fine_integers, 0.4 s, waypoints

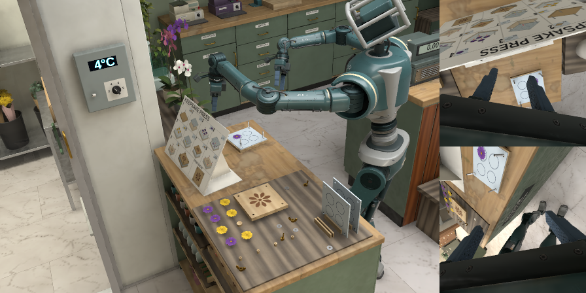R 526 -93 1070, -16 55 -82, 19 -80 -57, 110. L 617 335 1146, 14 7 -99, 59 -81 3, 52. Base. Camera -448 1700 2034, 52 -67 -54, -82 -57 -9
52567,-9341,107048,-25173,-3062,1341,11000,61651,33516,114558,-29580,-9655,-2475,5208,0,0,0

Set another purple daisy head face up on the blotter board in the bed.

52569,-9329,107048,-25182,-3064,1337,11000,57931,44031,115175,-30098,-9309,-2399,5208,-3,-22,2
